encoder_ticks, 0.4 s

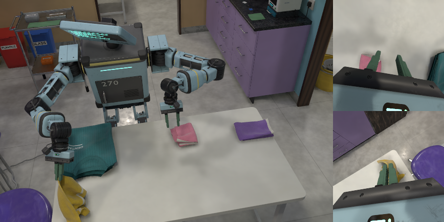R joints 97 32 -64 73 45 -84 53, 705 -289 1062, 55 -19 -81, -32 -95 1, 4. L joints 102 61 -79 130 72 -88 67, 435 256 1027, 34 0 -94, -2 -100 0, 44. Torso joints 468. Base. Camera 1646 94 2172, -75 8 -65, 15 99 -5
3147,2410,1318,2878,2559,1090,2647,4,3208,2747,1147,3532,2872,1042,2810,44,468,0,0,2048

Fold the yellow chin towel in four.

3199,2414,1320,2940,2584,1050,2640,0,3206,2748,1146,3531,2871,1044,2810,44,468,0,0,2048
